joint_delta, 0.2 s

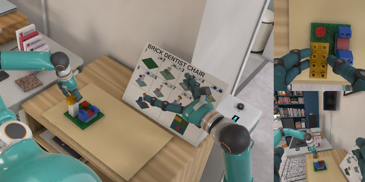R joints 95 49 24 125 100 -86 108, 389 -118 502, 31 95 -7, 95 -31 3, 126, tips 0 -75 146, 12 74 147, -12 74 147. L joints 108 103 -72 122 -88 74 -51, 494 343 119, 28 -1 -96, -14 -99 -3, 25, tips 0 21 144, 12 -22 146, -12 -22 146. Torso joints 328. Base. Camera -302 -397 1140, 65 36 -67, 55 -83 9

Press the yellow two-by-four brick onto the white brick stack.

Rt500500500 L495500498500499493498485t500474488i500522492m500522492 B500500500
